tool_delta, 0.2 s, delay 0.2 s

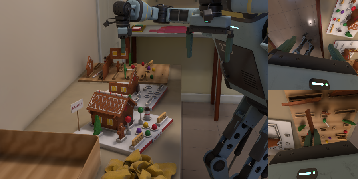R -60 359 1593, 0 100 1, -1 -1 100, 7. L 224 236 956, 0 100 0, -85 0 52, 110. Base. Camera 501, 0 34 94, 100 1 0

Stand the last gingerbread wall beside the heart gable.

R501451493500500420501 L500500500 B500500500
